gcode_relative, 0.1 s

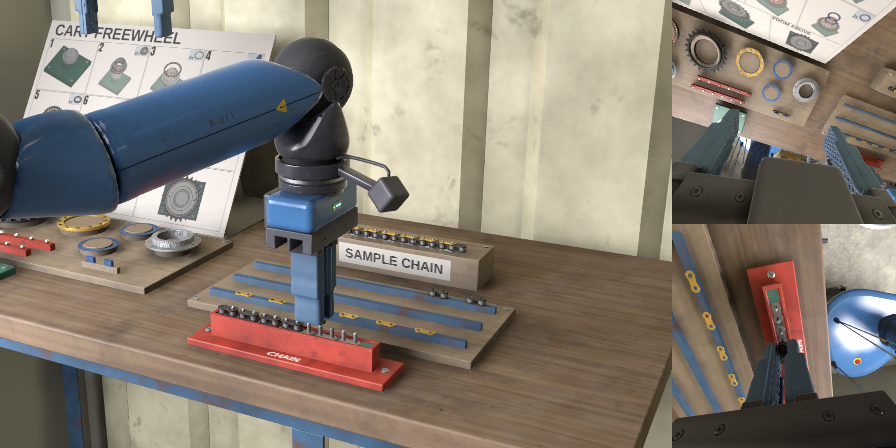R 356 -406 60, 0 0 -100, -99 17 -1, 10. L 616 -67 294, 0 0 -100, 0 -100 0, 94. Base. Camera -434 -676 420, 91 29 -31, 30 -95 0

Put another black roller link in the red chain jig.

T1 G91 G1 X0.0 Y0.0 Z0.0 A0.0 B0.0 C0.0 S5.8
